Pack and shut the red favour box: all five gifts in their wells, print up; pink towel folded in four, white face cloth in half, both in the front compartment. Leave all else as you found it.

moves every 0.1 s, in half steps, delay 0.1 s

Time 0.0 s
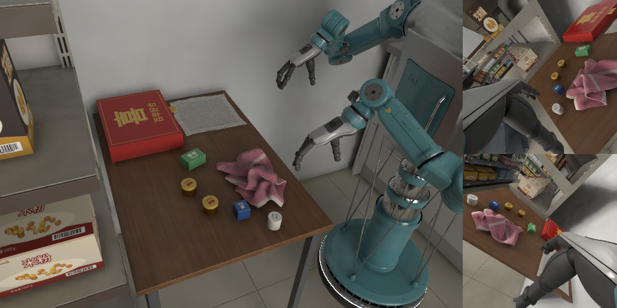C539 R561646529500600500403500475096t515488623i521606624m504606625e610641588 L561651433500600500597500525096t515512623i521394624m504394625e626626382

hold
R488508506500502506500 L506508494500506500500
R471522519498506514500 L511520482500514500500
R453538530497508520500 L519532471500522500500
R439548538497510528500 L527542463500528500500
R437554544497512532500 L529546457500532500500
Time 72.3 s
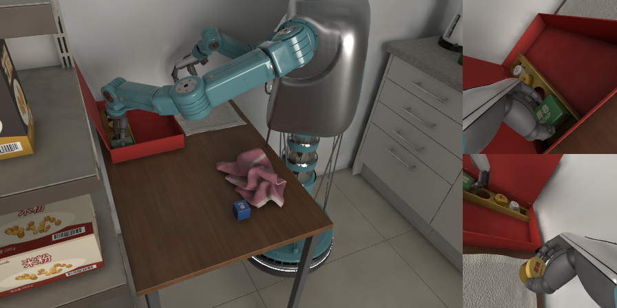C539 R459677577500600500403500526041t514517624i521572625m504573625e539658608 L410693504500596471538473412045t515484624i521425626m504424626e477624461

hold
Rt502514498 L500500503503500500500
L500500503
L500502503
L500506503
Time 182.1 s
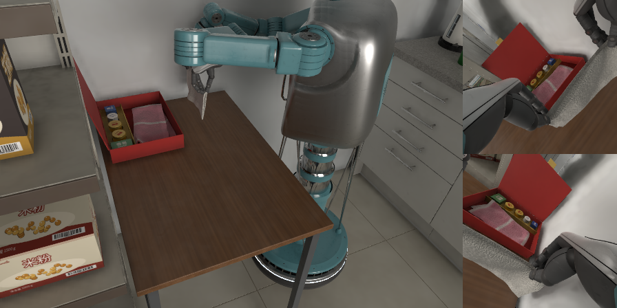C539 R462662588500600500402500481003t514532625i520550625m504551625e550635618 L480662542500600500598500519001t515466625i520451625m505450625e476597482

hold
B501500505
B503500518
B506500535
B509499550
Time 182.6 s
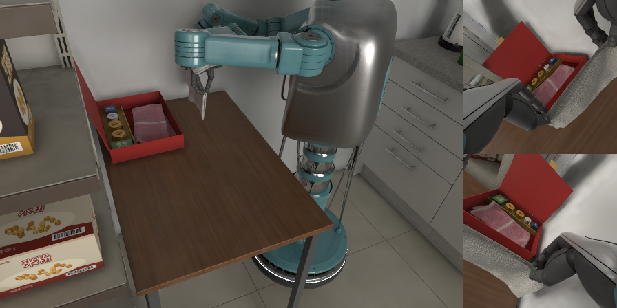C539 R460662586500600500402500479003t514532625i520550625m504551625e547635618 L479662539500600500598500522001t514466625i520451625m505450625e476597480

B511499560
B512499564
B512500564
B511500559
B509500549
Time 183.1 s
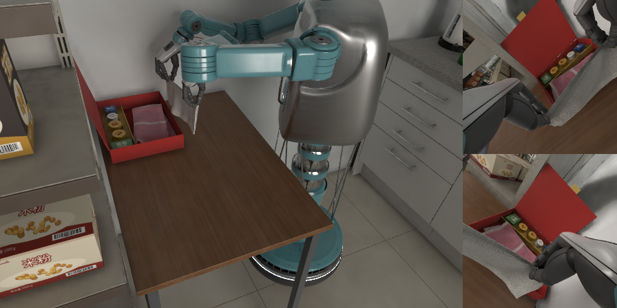C539 R444662557500600500409500458003t515532625i520550625m504551625e522635608 L473662516500600500590500543001t514466625i520451625m505450625e484597458

B506499535
B503500518
hold
hold
hold
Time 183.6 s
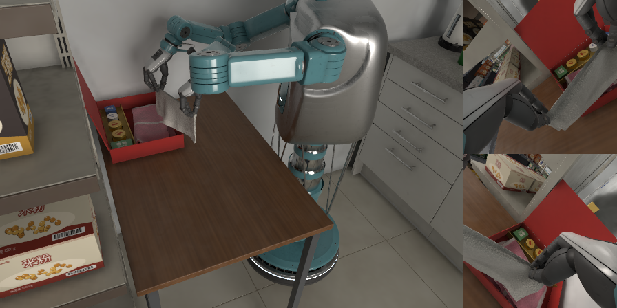C539 R439662542500600500415500448003t516532625i520550625m504551625e510635601 L472662504500600500585500553001t514466625i520451625m505450625e489597447

hold
hold
L500500500
R500500500
hold
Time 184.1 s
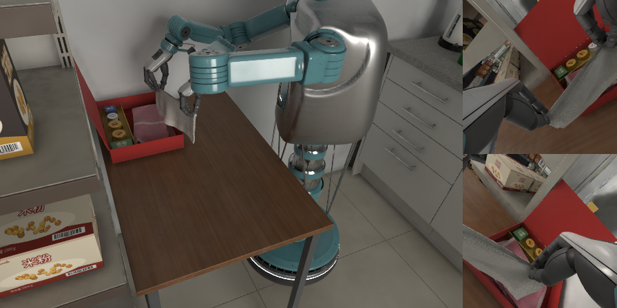C539 R439662542500600500415500448003t516532625i520550626m504551625e511635601 L472662504500600500585500552001t514466625i520451625m505450625e489597447

hold
hold
hold
hold
hold
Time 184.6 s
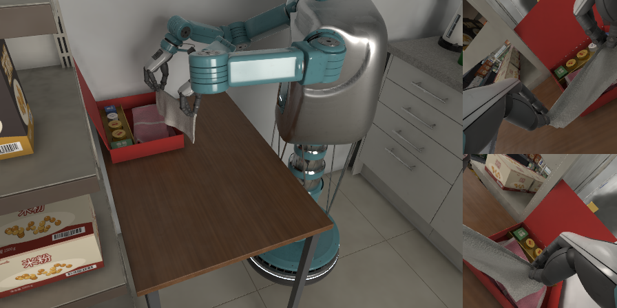C539 R439662542500600500415500448003t516532625i520550626m504551625e511635601 L472662504500600500585500552001t514466625i520451625m505450625e489597447

R483498507498504505500 L479498502498504505500
R467498514496508510500 L457498505496508510500
R451498523494512516500 L437498509494512516500
R444498526491514519500 L425496512493514518500
R437496527492516521500 L417496515492516521500e495490519
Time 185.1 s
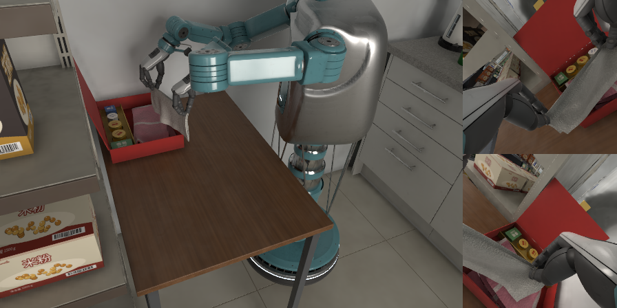C539 R433661544493600497412493453003t515533625i520550626m504551625e511635601 L464661505493600497587507548001t514466625i520451625m505450625e489597448

R436496527492516523500 L415496514492516523500e495490519
R437496527492514523500 L414496513490516524500e495494519
R437496527490514524500 L414496513490518524500e496500521
R437496527490516522500 L417496514492518523500e497502519
R441498525492516521500 L420496512493516520500e497504519
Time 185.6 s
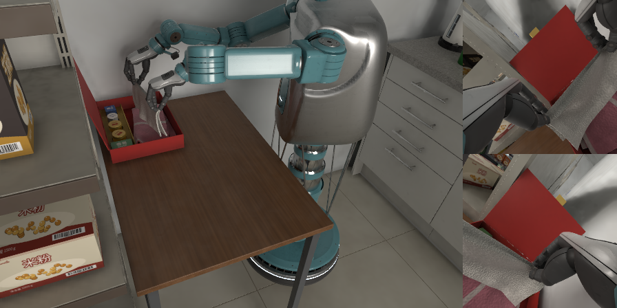C539 R415660551473596492410472466003t515533625i520550626m504552626e510635600 L441660509474596491590528534001t514466625i520450625m505449625e487595454

R448498520494512518500 L430498510493514518500e497506514
R459498517495510515500 L443498509494512516500e497506514
R478498509498506510500 L467498505
L489498500500502504500
L500500500
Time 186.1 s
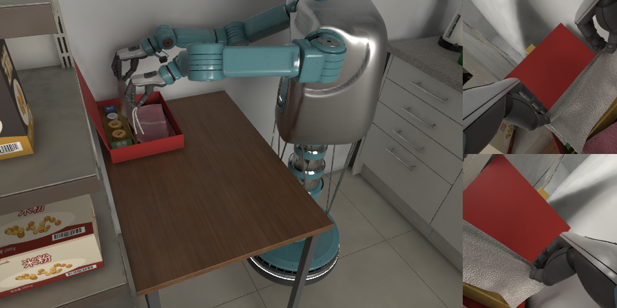C539 R403660556460591490412458477003t514533625i520551626m504552626e509634596 L424659511460591489588542522001t514466625i520450625m505449625e487596458

hold
hold
hold
hold
hold
